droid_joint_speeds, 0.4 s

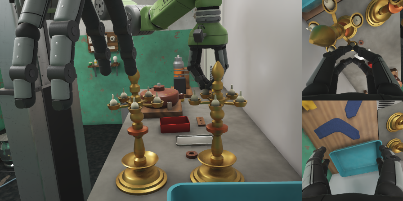R joints 46 -7 90 36 105 165 -31, 385 -513 342, 0 0 -100, 0 100 0, 126, tips 18 -74 147, 18 74 147, -18 74 147, -18 -74 147. L joints -35 2 56 55 120 148 144, 461 -69 240, 0 0 -100, -98 18 0, 1, tips 18 8 148, 18 -9 148, -18 -7 147, -18 7 147. Torso joints 828. Base. Camera 540 -766 391, -31 91 -27, 95 31 -6

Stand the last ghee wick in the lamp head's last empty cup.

[0.00, 0.00, 0.00, 0.00, 0.00, 0.00, 0.00, 0.00, 0.000, 0.000, 0.000, 0.000, 0.000, 0.000, 0.000, 0.000, 0.000, 0.000, 0.000, 0.000, 0.00, 0.00, 0.00, 0.00, 0.00, 0.00, 0.00, 0.90, 0.000, 0.020, 0.001, 0.000, -0.020, 0.000, 0.000, -0.020, 0.001, 0.000, 0.020, 0.001, 0.000, 0.000, 0.000, 0.000]
